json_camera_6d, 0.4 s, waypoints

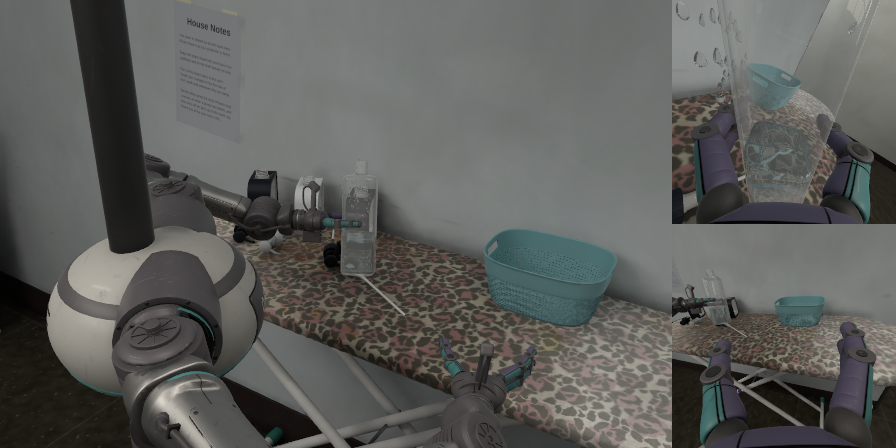R 175 148 812, 31 -41 86, 95 12 -28, 83, tips 0 -50 96, 8 49 97, -8 49 97. L 40 -3 1227, 99 4 -15, -16 10 -98, 51, tips 0 31 96, 8 -32 97, -8 -32 97. Camera 1385, -1 -91 -42
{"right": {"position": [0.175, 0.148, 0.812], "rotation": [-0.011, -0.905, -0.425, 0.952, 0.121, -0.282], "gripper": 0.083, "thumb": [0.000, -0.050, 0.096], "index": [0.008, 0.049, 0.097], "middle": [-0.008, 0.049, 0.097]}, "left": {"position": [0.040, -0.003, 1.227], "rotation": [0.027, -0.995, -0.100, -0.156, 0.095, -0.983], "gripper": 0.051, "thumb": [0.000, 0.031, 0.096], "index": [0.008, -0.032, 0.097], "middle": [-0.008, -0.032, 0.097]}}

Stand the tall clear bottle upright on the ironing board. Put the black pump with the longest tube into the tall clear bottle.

{"right": {"position": [0.175, 0.148, 0.812], "rotation": [-0.011, -0.905, -0.426, 0.952, 0.122, -0.282], "gripper": 0.083, "thumb": [0.000, -0.050, 0.096], "index": [0.008, 0.049, 0.097], "middle": [-0.008, 0.049, 0.097]}, "left": {"position": [0.122, 0.050, 1.123], "rotation": [0.009, -0.927, -0.375, -0.299, 0.355, -0.886], "gripper": 0.037, "thumb": [0.000, 0.007, 0.090], "index": [0.008, -0.010, 0.093], "middle": [-0.008, -0.010, 0.093]}}
